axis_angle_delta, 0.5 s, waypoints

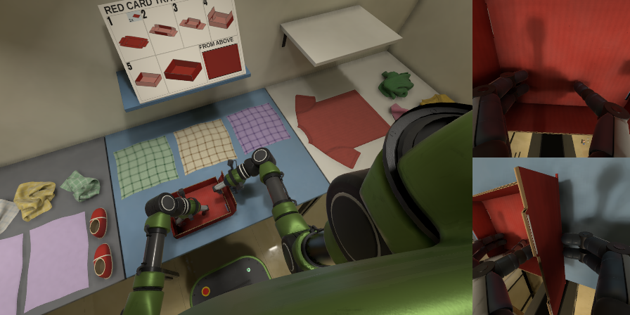R 429 -127 54, 3 43 -90, -4 -90 -43, 30, tips 0 -24 130, 12 22 130, -12 24 130. L 396 28 18, 1 1 -100, -4 -100 -1, 70, tips 0 44 144, 12 -43 145, -12 -42 145. Base. Camera 92 -29 939, 46 -21 -86, -41 -91 0

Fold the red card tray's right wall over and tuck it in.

right position: -0.1 1.2 0.4; rotation: 0.75 0.10 0.65 2.1; gripper: 5.0; thumb: 0.0 -0.8 -0.1; index: 0.0 1.2 0.0; middle: 0.0 1.0 0.0
left position: -0.3 0.2 -0.9; rotation: 0.39 0.81 -0.43 0.3; gripper: 7.6; thumb: 0.0 0.4 0.0; index: 0.0 -0.1 0.0; middle: 0.0 -0.5 0.0
